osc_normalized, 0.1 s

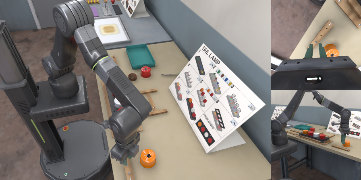R 295 -537 66, 0 0 -100, 74 67 0, 20. Base. Camera 236 -892 760, 18 70 -69, 97 -25 0

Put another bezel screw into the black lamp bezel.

[0.002, 0.000, -0.009, 0.000, 0.000, 0.000, 0.63, 0.000, 0.000, 0.000]
